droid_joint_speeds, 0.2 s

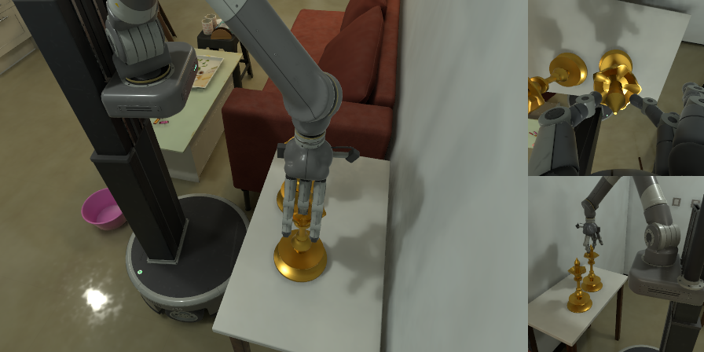R joints 52 34 21 105 -30 51 61, 499 -307 1023, 0 0 -100, -10 -100 0, 47, tips 0 -37 176, 30 113 166, 0 34 178, -30 108 170. Torso joints 874. Base. Camera 466 -830 1672, -8 66 -74, 100 8 -4

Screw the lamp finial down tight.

[0.00, 0.00, 0.00, 0.00, 0.00, 0.00, 0.00, 0.67, 0.000, 0.000, 0.000, 0.000, 0.023, -0.016, 0.000, 0.000, 0.000, 0.000, 0.033, -0.024, 0.000, 0.000, 0.000, 0.00]
